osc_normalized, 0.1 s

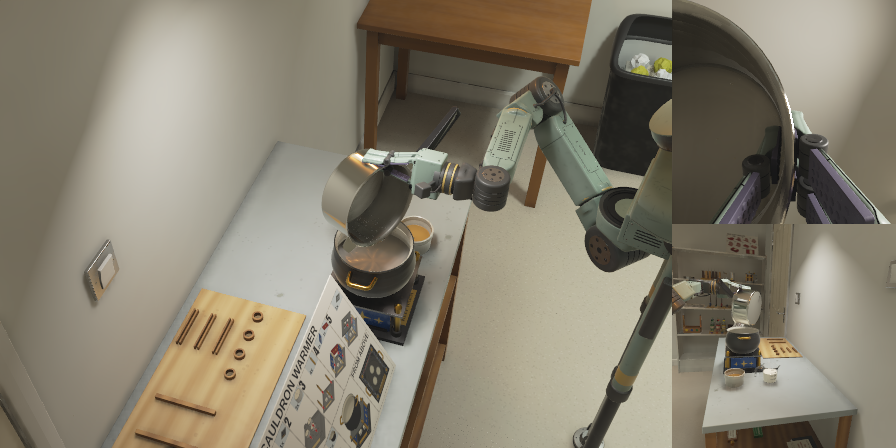R 712 259 427, 98 17 -1, 6 -25 97, 4. Base. Camera 147 1339 1506, 36 -59 -72, -86 -51 -1

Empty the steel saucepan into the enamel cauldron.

[0.074, -0.030, -0.006, 0.038, 0.113, 0.001, 1.00, 0.000, 0.000, 0.000]
